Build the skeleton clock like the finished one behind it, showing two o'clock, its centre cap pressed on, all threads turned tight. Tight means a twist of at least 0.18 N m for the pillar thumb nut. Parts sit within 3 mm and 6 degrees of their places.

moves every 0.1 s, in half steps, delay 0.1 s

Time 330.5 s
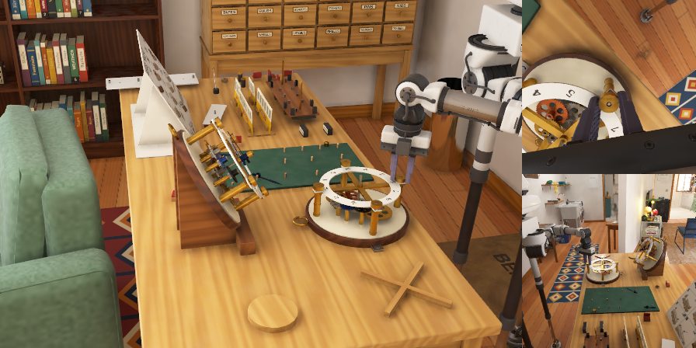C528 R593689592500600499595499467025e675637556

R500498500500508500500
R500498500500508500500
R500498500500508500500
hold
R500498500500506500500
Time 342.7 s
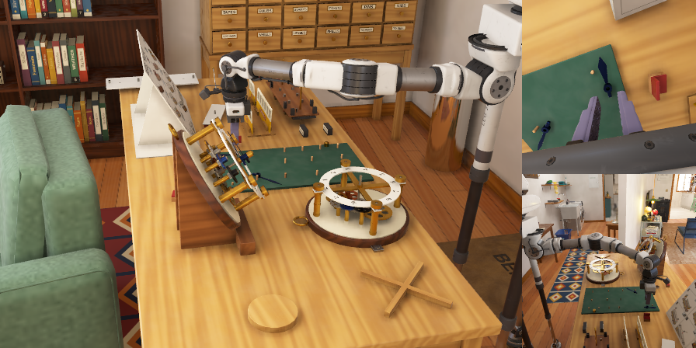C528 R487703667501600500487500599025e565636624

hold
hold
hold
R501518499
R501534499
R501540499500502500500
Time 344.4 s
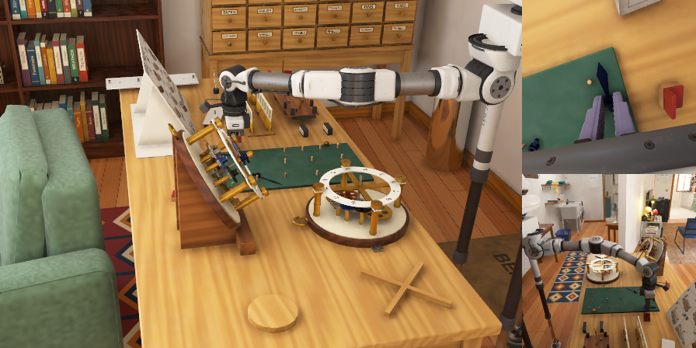C528 R487712666500600500488500599013e565640624

hold
R501478499
R506456494
R519436480500508500500
R537434461500516500500
R555442442500522500500
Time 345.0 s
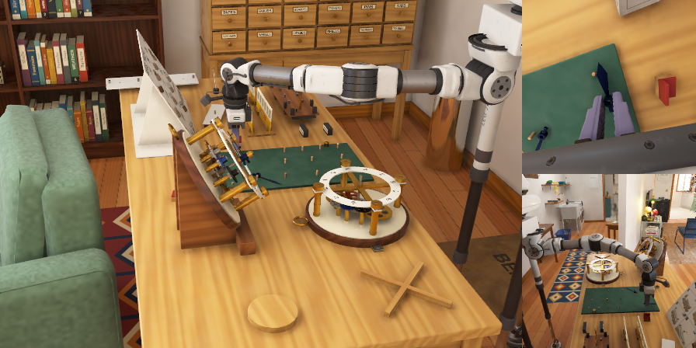C528 R489704665500600500490501599013e566636620

R566458431500524500500
R575470425501526499500
R576478423500526497500
R577480422500526497500
R577480422501526499500
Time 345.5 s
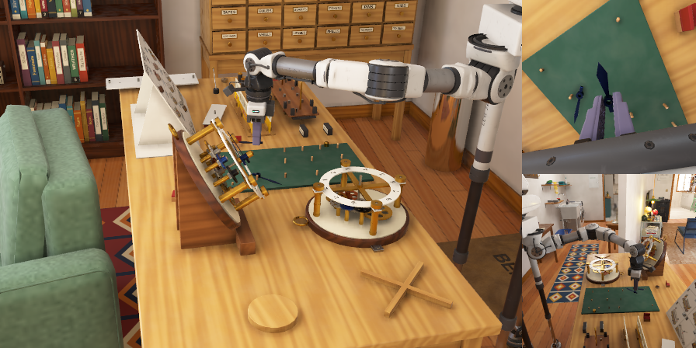C528 R506693648499600500511501599013e579626595

R576478420501526499500
R576478420499526499500
R576480420499524499500
R576478423500524500500
R576478423501526499500
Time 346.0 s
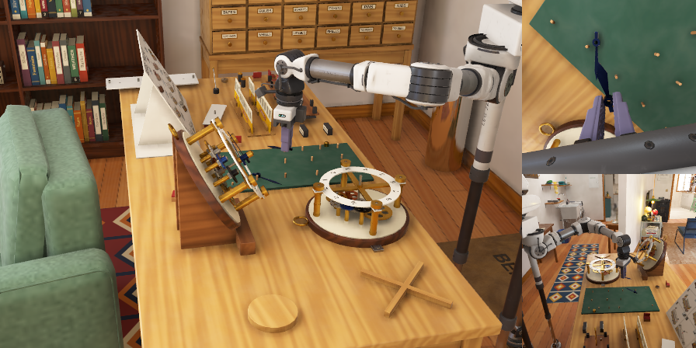C528 R526688628499600499533501594013e598621575

R576478423501526499500e592498447
R576480420500526497500e597500451
R576480420499524499500
R575478422499524499500
R576478423500526500500
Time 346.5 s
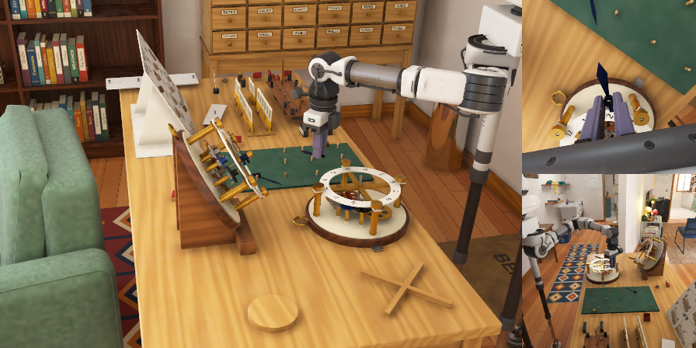C528 R546682608499600500554501584013e623619562

R572482425500526500500
R568486429500522500500
R558496439499518499500
R548506452499516499500
R530518471
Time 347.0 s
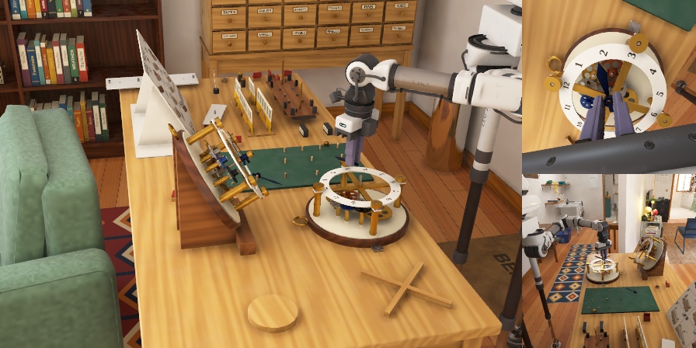C528 R564678590499600500570501571013e648620557

R512522487501504499500
R501516496
R499508499500500500500
hold
hold
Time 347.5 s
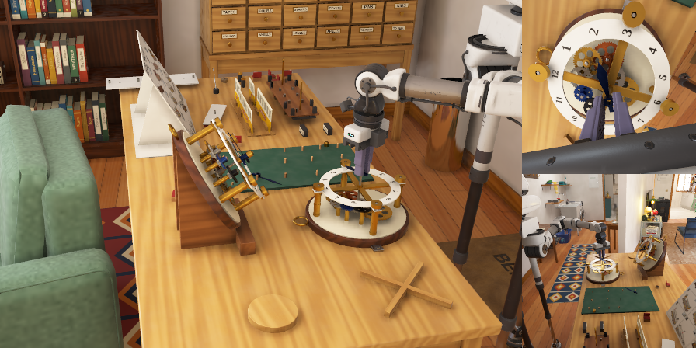C528 R568682586499600500573501568013e653623556

hold
R499504501500502500500
R499508501
R500512500
R500518500
R500526500
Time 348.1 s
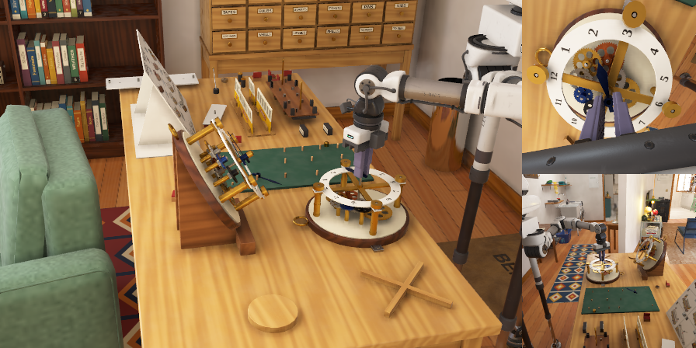C528 R568683586499600500574501567013e652623556

R500528500
R500526500
R500516500
R500506500
hold
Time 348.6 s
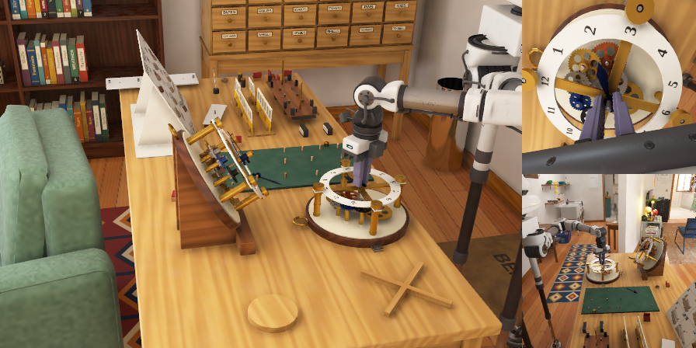C528 R568689586499600500574501567013e652626555

hold
R500502500500500500512
hold
hold
hold
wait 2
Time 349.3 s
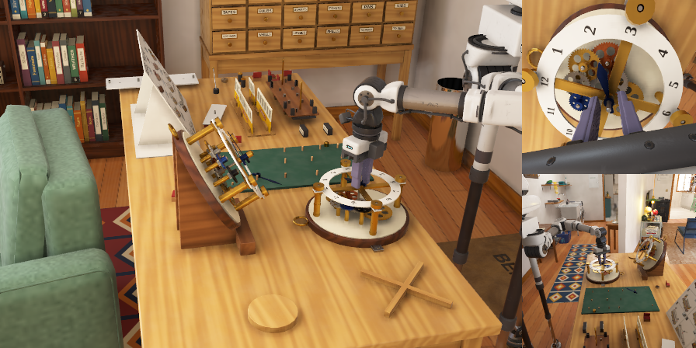C528 R568689586499600500574501567025e652626555

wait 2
R500480500
R496462504
R475464529
R452484556
R434502575
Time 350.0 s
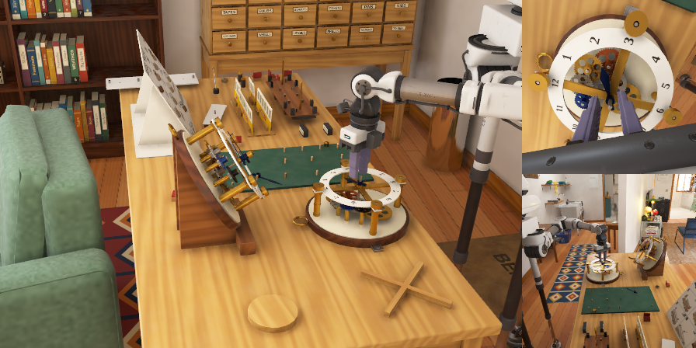C528 R564684590499600500574501567025e650623556

R428514578
R425518578500498500500
R423518578
R420518575
R417518570
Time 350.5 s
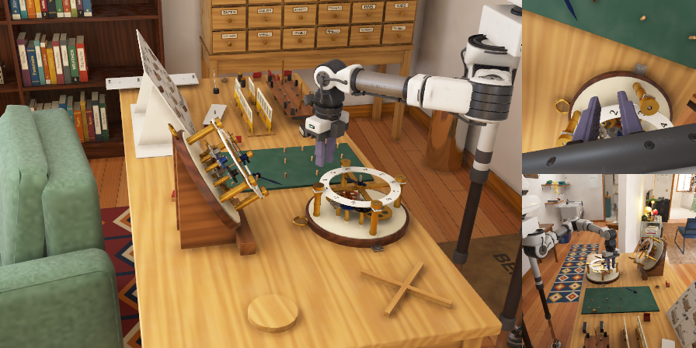C528 R545687609500600500573500568025e624623561

R414518567
R411518564
R408518559
R406518554
R411524550
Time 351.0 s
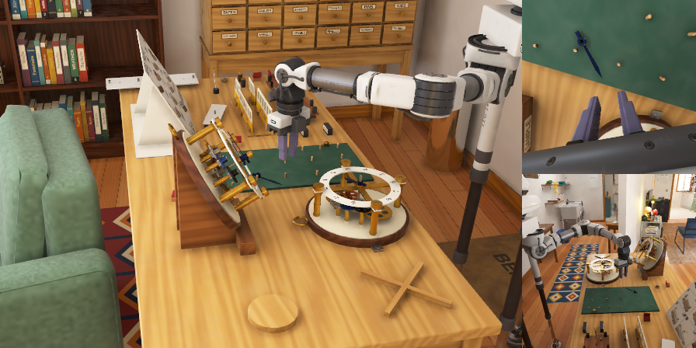C528 R520692627500600500573500568025e594627577

R418530546
R434538534
R454542522
R475540509
R492530503
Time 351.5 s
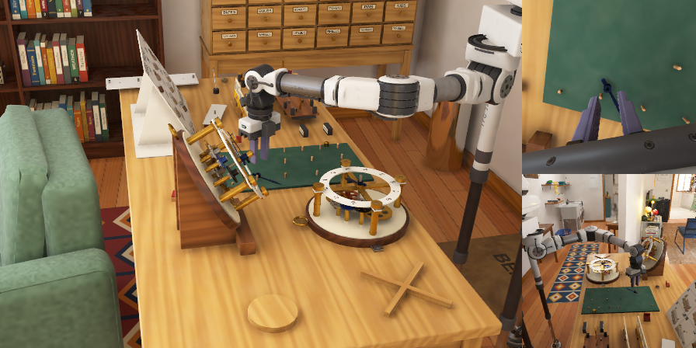C528 R505701635500600500573500568025e582633589

R499518499
hold
hold
hold
R500516500
R500532500
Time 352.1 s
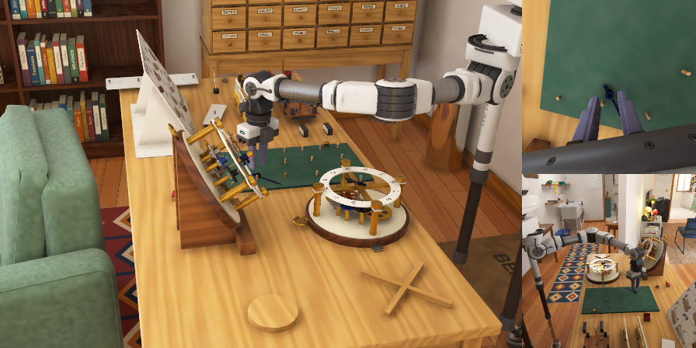C528 R505704635500600500573500568025e581635589

R500540500
R500532500
R500518500
hold
hold
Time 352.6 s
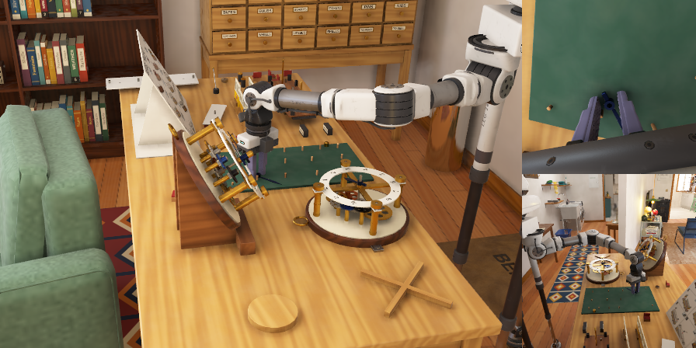C528 R505712635500600500573500568025e581639590

R500500500500500500475
hold
hold
hold
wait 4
R501478499
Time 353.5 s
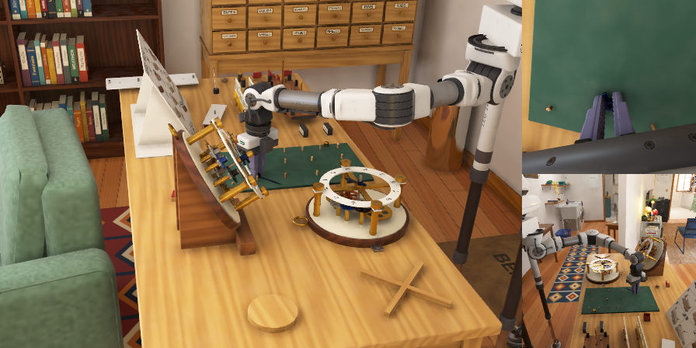C528 R505712635500600500573500568012e581639590

R503456497500504500500
R514432488500522500500
R529424478500544500500
R547430465500564500500
R561444453500574500500
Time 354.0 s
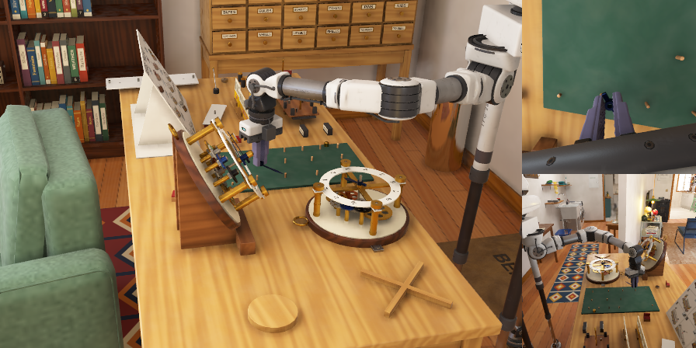C528 R508700633499600500583501556012e584633586

R571460443500576497500
R575470442500576497500e568496440
R576476440499578499500
R576478440499578499500
R576478440499576499500
